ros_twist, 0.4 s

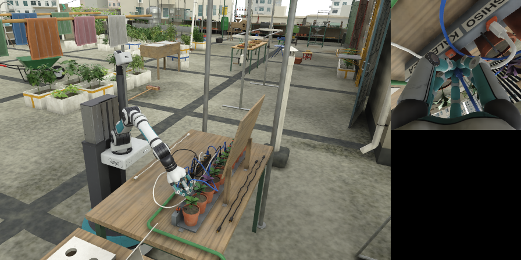R 740 -338 104, 50 11 -86, 86 0 51, 9, tips 0 -12 140, 12 -3 145, 10 9 142, -8 10 142, -11 0 144. Base. Camera 1269 -1427 983, -38 83 -40, 91 42 3

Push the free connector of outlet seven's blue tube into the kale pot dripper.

twist: {linear: {x: -0.002, y: 0.002, z: -0.001}, angular: {x: 0.02, y: -0.05, z: 0.01}}
gripper: {position: 0.027}
thumb: {thumb_x: 0.000, thumb_y: 0.000, thumb_z: 0.000}
index: {index_x: 0.000, index_y: 0.000, index_z: 0.000}
middle: {middle_x: 0.000, middle_y: 0.000, middle_z: 0.000}
ring: {ring_x: 0.000, ring_y: 0.000, ring_z: 0.000}
little: {little_x: 0.000, little_y: 0.000, little_z: 0.000}
cmd_vel: {linear: {x: 0.000, y: 0.000}, angular: {z: 0.000}}
